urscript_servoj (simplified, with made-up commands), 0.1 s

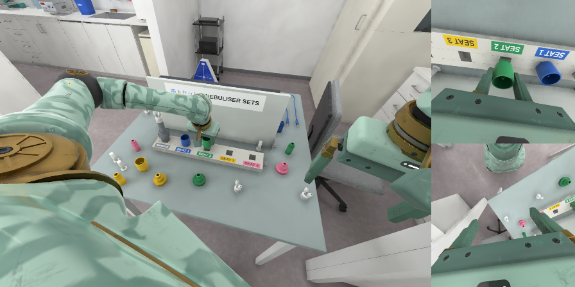R joints 125 23 -97 117 146 -99 114, 344 -47 330, 0 0 -100, -12 99 0, 110. L joints 76 68 -93 110 83 -78 89, 459 369 79, 25 8 -97, -31 95 0, 41. Torso joints 362. Base. Head 39 48. Camera 119 50 577, 52 42 -74, 63 -78 0
right: servoj([2.1821, 0.3959, -1.6985, 2.0361, 2.5534, -1.7235, 1.9899])
right: rq_move(0)
left: servoj([1.3269, 1.1911, -1.6177, 1.9156, 1.4500, -1.3667, 1.5538])
left: rq_move(159)
set_torso([0.362])
set_base([0.000, 0.000, 0.0000])
set_head([0.6763, 0.8386])

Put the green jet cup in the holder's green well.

left: servoj([1.3151, 1.1790, -1.6239, 1.9070, 1.4259, -1.3685, 1.5842])
left: rq_move(171)
set_base([0.000, 0.000, 0.0001])
